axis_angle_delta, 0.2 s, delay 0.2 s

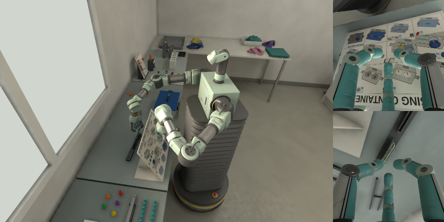R 587 -55 97, 0 0 -100, 95 -31 0, 22, tips 0 -19 146, 16 9 146, -16 9 146. L 398 184 237, -4 -14 -99, -4 99 -14, 24, tips 0 20 147, 18 -10 147, -18 -10 147. Base. Camera 495 1042 1143, -10 -77 -63, -99 11 2

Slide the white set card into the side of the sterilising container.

right position: -0.3 0.0 -3.8; rotation: -0.08 0.24 0.97 0.4; gripper: 2.2; thumb: 0.0 0.0 0.0; index: 0.1 0.0 0.0; middle: -0.1 0.0 0.0
left position: 0.0 0.0 0.0; rotation: 0.92 0.37 0.13 0.1; gripper: 2.4; thumb: 0.0 0.0 0.0; index: 0.0 0.0 0.0; middle: 0.0 0.1 0.0
base: 0.0 0.0 0.0
